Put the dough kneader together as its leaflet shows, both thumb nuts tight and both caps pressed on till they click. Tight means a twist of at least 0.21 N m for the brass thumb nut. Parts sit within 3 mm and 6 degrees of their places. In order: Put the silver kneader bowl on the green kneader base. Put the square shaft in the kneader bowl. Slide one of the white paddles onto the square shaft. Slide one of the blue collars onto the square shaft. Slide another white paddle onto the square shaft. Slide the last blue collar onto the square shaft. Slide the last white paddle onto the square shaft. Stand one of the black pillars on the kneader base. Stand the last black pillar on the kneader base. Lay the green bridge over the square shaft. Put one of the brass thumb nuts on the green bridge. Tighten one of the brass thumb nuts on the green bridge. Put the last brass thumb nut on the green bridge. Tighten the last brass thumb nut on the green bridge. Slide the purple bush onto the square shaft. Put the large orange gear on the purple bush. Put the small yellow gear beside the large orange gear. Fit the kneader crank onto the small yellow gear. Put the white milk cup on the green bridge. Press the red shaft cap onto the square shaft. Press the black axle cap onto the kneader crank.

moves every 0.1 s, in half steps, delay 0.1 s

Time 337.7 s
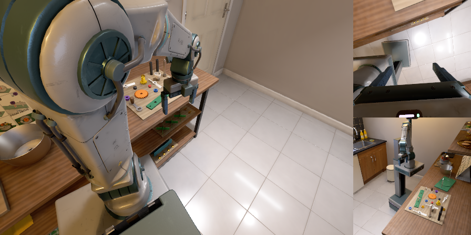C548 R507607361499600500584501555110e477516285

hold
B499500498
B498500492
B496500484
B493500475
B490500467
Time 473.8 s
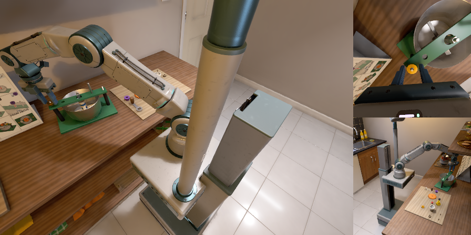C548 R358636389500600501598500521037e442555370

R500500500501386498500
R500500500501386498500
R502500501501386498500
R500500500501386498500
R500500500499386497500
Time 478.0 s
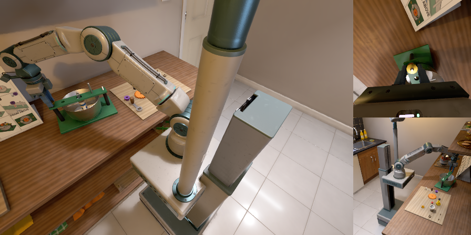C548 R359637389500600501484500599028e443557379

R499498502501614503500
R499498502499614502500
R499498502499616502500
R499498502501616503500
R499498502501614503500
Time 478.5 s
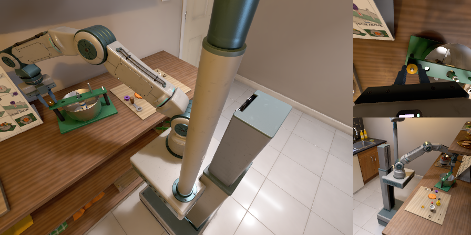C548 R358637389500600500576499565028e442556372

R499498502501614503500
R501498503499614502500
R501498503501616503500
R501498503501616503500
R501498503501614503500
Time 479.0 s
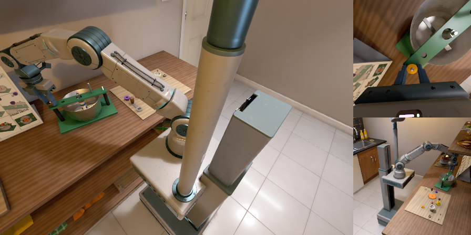C548 R358637389500600500595500469028e440556366

R501498503501614503500
R501498503501614503500
R501498503501616503500
R501498503501612503500
R504498502502596501500
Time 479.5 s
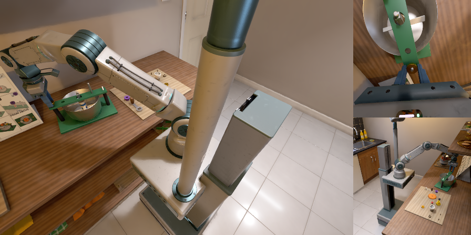C548 R358637389500600500525500403028e439557360

R504498502502576501500
R504498502502544501500
hold
hold
hold
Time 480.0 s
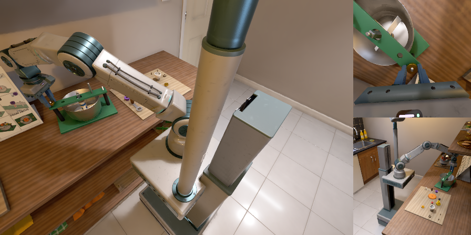C548 R358637389499600501489501401028e438557358

R502498501500500500515
R502498501500500500509
hold
R501500498
hold
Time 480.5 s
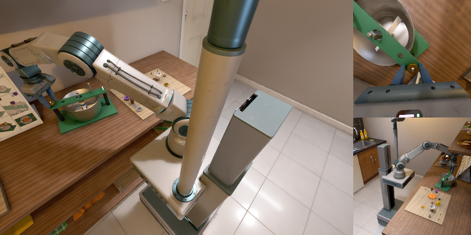C548 R358637389499600501489501401037e438557358

hold
R500500500501484498500
R500500500501458498500
R500500500501430498500
R502500501500406500500
R502500501500392500500
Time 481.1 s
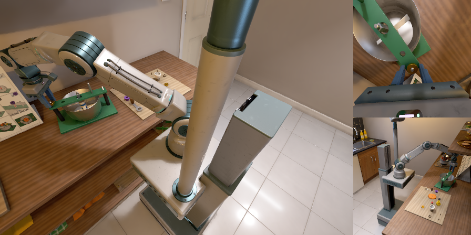C548 R358637389500600501524501403037e439556360

R499498502501388498500
R500500500501386498500
R500500500501386498500
R502500501501386498500
R500498500501386498500
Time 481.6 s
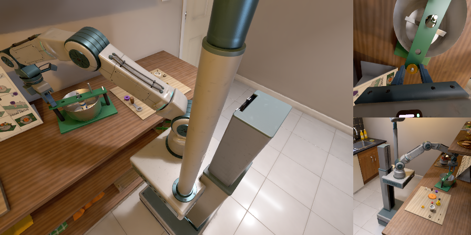C548 R358637389499600501595501468037e441555366

R500500500501386498500
R500500500501386498500
R502500501499386497500
R502500501499386497500
R500500500501386498500
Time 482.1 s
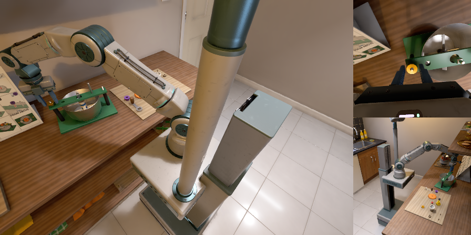C548 R358637389500600501577500564037e442556372

R500500500500386500500e507504532
R500500500501386498500
R501500503501386498500
R500500500501386498500
R500500500501386498500
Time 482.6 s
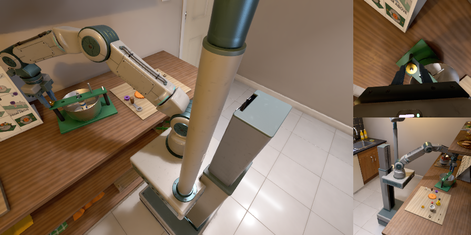C548 R358637389500600501486499599037e443557379

R500500500501388498500
R500498500501388498500
R500500500501386498500
R502500501500386500500
R500500500501386498500
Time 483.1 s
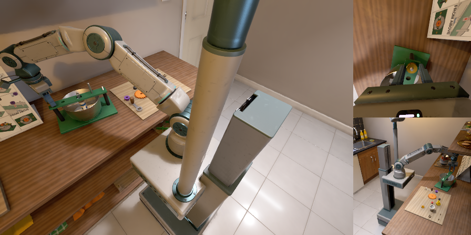C548 R358637389500600501409500541037e444559385

R500498500501386498500
R500500500501386498500
R501502503500386500500
R500500500500396500500
R500500500501414498500
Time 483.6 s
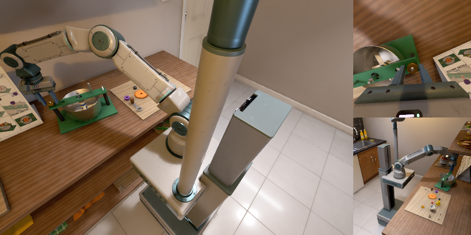C548 R358637389499600501417500445037e445561390

R500500500501440498500
R500500500500472500500
hold
hold
R500500500500500500500
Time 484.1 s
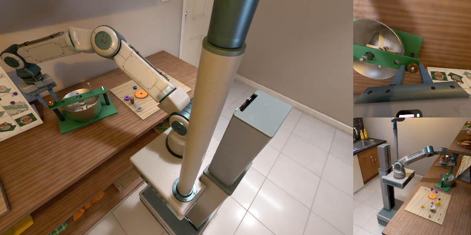C548 R358637389500600501441501419037e445562391

R500500500500500500463
hold
hold
hold
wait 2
R502498501500526500500
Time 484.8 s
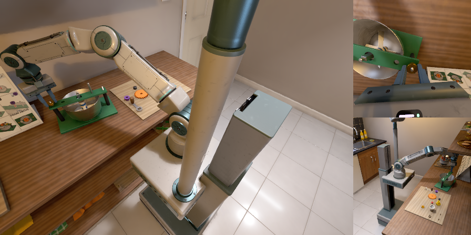C548 R358637389499600501441501419028e445562391

R502498501500556500500e499496497
R502498501500584500500
R502498501499600502500
R502498501499610502500
R502498501499612502500
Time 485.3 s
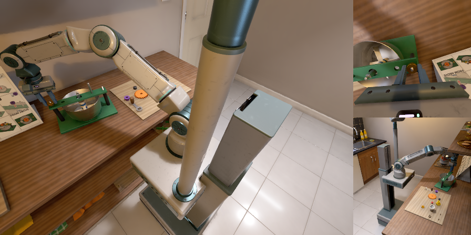C548 R358637389500600501405500469028e445560388

R502498501499612502500
R502498501499610502500
R500498500499610502500
R500498500501612503500
R500498500501612503500
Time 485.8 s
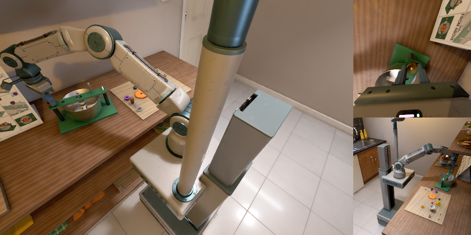C548 R358637389501600501422500563028e444558383

R499498502501612503500
R499498502501612503500
R499498502499612502500
R499498502499610502500
R499498502501610503500
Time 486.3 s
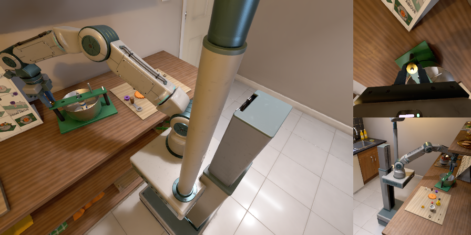C548 R359637389500600500510500599028e443556376

R499498502501612503500
R499498502501612503500
R499498502499612502500
R499498502499610502500
R501498503499610502500
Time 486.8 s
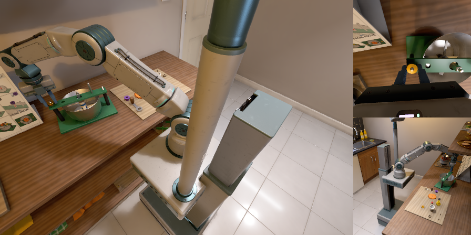C548 R358637389500600500589500546028e441555370

R501498503501612503500
R501498503501612503500
R501498503501612503500
R501498503501612503500
R501498503501612503500
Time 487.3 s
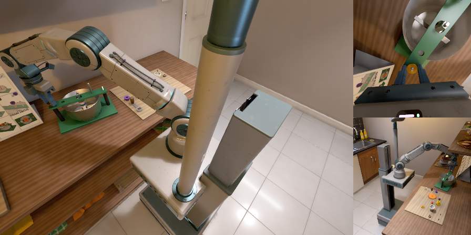C548 R358637389500600500587500451028e440556364

R501498503501610503500
R501498503501608503500
R502498501502594501500
R502498501502574501500
R502498501502542501500
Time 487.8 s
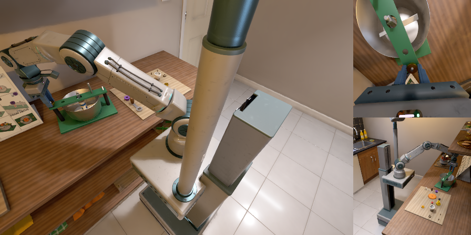C548 R358637389500600501515501401028e438557359

hold
hold
hold
R504498502500500500514
R504498502500500500509
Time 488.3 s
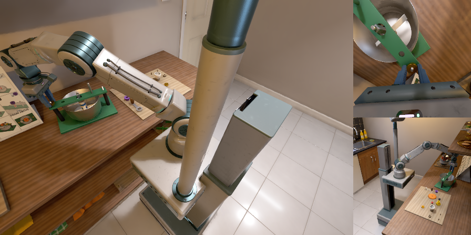C548 R358637389499600501503501400030e438557358

hold
hold
R498500499500484500500
R500500500501460498500
R500498500501430498500
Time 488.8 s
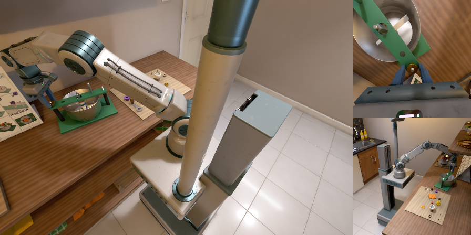C548 R358637389500600501515501401037e438556359

R500500500501406498500
R500500500500392500500e511494529
R500500500500386500500
R500498500500386500500
R500498500501386498500
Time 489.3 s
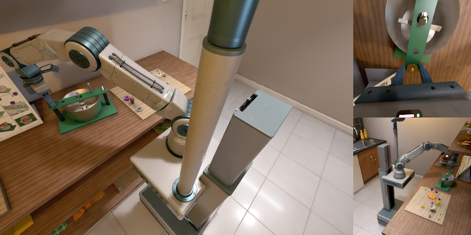C548 R358637389499600501588501453037e440555365

R502500501501386498500
R502500501501386498500
R500500500501386498500
R500500500501386498500
R500500500501386498500
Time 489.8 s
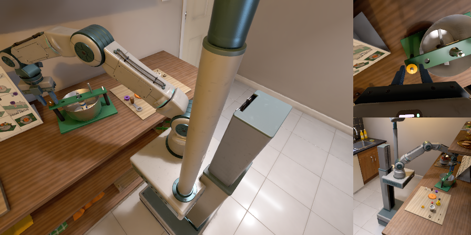C548 R358637389500600501586500550037e442555371

R502500501501386498500
R500500500501386498500
R500500500501388498500
R500500500501388498500
R500500500501386498500
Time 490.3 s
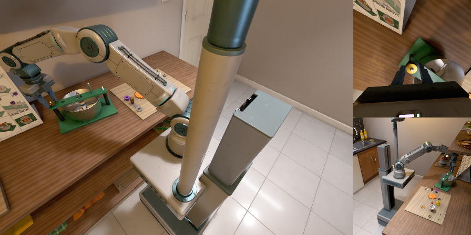C548 R358637389500600501504499600037e443556377

R501500503501386498500
R500500500501386498500
R500500500501386498500
R500500500501386498500
R500500500501386498500
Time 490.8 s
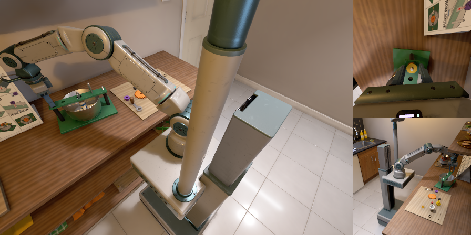C548 R358637389500600501417499556037e444558383

R502500501501386498500
R500500500501386498500e506512529
R500500500500386500500
R499500502500386500500
R500500500501386498500
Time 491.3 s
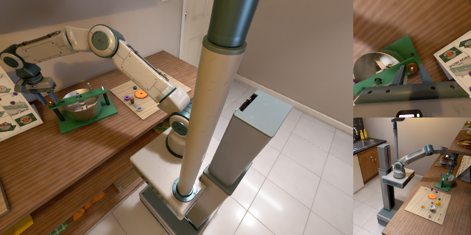C548 R358637389500600501409500459037e445561390

R500498500501396498500
R502500501501414498500
R501500503500442500500
R500500500500472500500
hold
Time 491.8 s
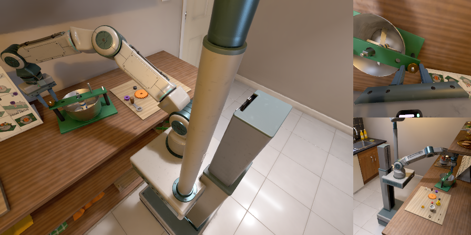C548 R358637389500600501452501412037e445563393

hold
R501500498500500500463
hold
hold
hold
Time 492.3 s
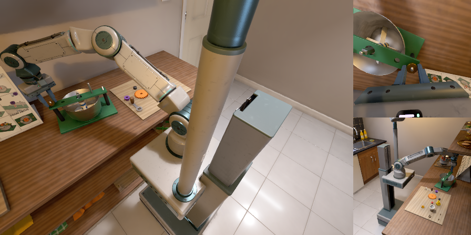C548 R358637389500600501453501412028e445563393

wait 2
R502500501500528500500
R502500501500558500500
R502500501499586502500
R502500501499604502500
R502500501499614502500
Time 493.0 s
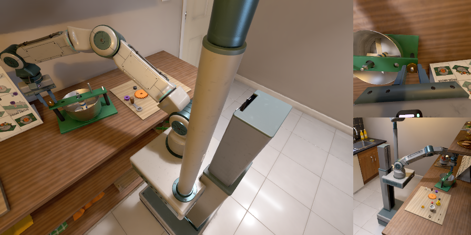C548 R358637389500600501414500449028e445561390

R502500501499616502500
R502500501499616502500
R502498501499616502500
R502498501499616502500
R500498500499616502500e498494481
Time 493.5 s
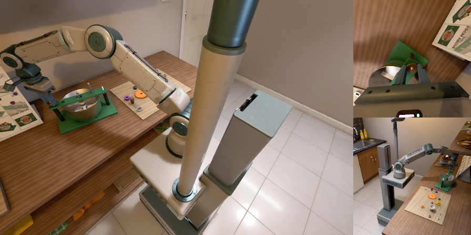C548 R358637389500600501412500547028e444558384

R500498500499616502500
R500498500501616503500
R499498502501616503500
R499498502499614502500
R499498502499614502500
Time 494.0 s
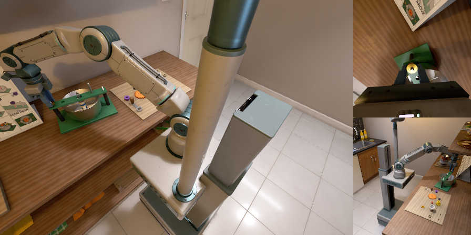C548 R359637389500600500494500600028e443557378

R499498502499614502500
R499498502499616502500
R499498502501616503500
R499498502501614503500
R499498502499614502500
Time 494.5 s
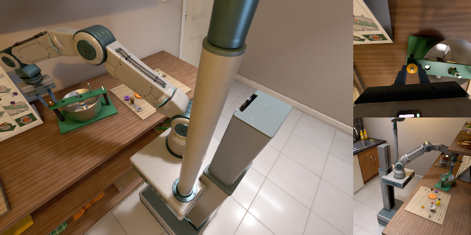C548 R358637389500600501582500557028e442556372

R501498503499614502500
R501498503501616503500
R501498503501616503500
R501498503501614503500
R501498503501614503500
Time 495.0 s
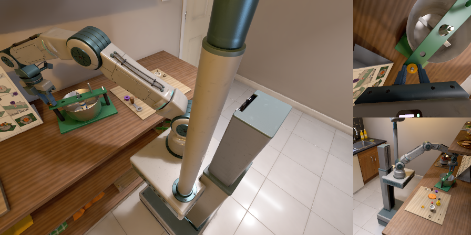C548 R358637389500600500592500460028e440556365

R501498503501614503500
R501498503501616503500
R502498501501612503500
R502498501501596503500
R502498501500576500500
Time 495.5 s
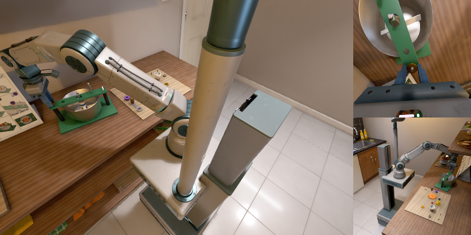C548 R358637389499600501519501402028e439556359

R502498501500544500500
hold
hold
hold
R502498501500500500515
R502498501500500500509
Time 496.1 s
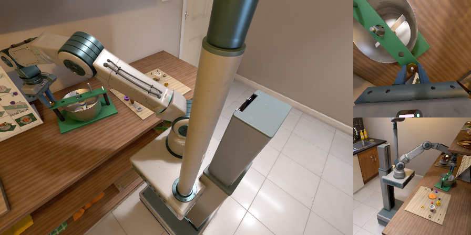C548 R358637389499600501499501400028e438557358

hold
hold
R500500500500486500500
R500500500501460498500
R502500501501430498500
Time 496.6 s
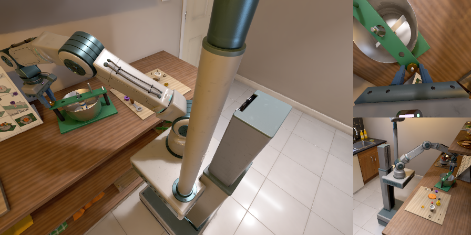C548 R358637389499600501506501400037e439557359

R500500500501406498500
R500498500500392500500
R500498500500386500500
R500500500501386498500
R500500500501386498500e507496532
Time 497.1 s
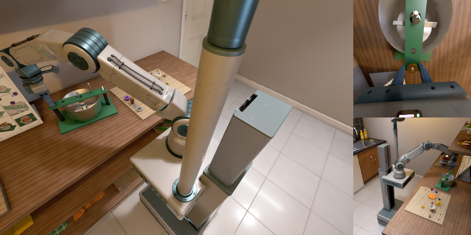C548 R358637389499600501581501441037e440555364

R500500500501386498500
R502500501501386498500
R501500498501386498500
R500500500499386497500
R501500503499386497500
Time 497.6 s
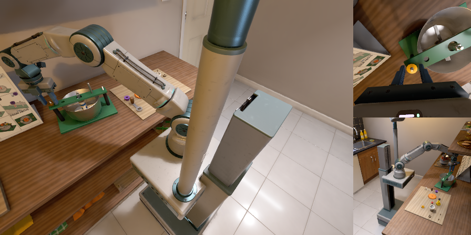C548 R358637389500600501593500538037e442555371

R502500501501386498500
R501500498500386500500
R500500500501386498500
R499500502501386498500
R500500500501386498500
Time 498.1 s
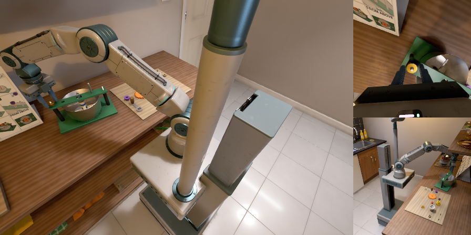C548 R358637389500600501517499599037e443556377

R502498501501386498500
R502500501501386498500
R500500500501386498500
R500500500501388498500
R500500500500388500500
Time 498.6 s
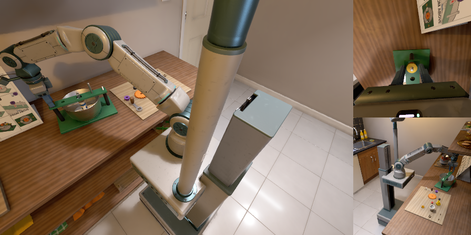C548 R359637389500600501425499566037e444558383

R500500500500386500500
R500500500501386498500
R500500500501386498500
R500500500501386498500e504516529
R501500503500386500500
